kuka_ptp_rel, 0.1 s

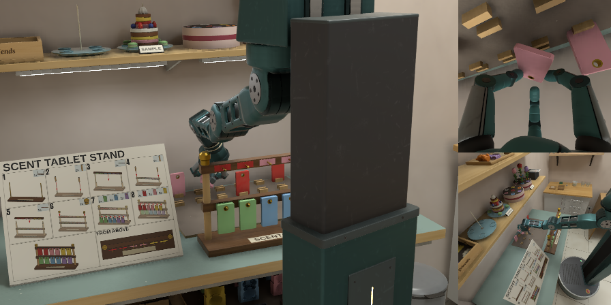R joints 15 62 22 -27 -70 -25, 752 -224 84, 71 -18 -68, 65 53 54, 32, tips 0 -31 152, 23 13 151, -13 8 146. Torso joints 620. Base. Camera -793 694 667, 80 -52 -28, -55 -83 -3

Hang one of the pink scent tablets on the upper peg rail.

PTP_REL {A1 -0.03, A2 -0.21, A3 0.54, A4 0.04, A5 -0.30, A6 -0.12}
GRIP(17.9)
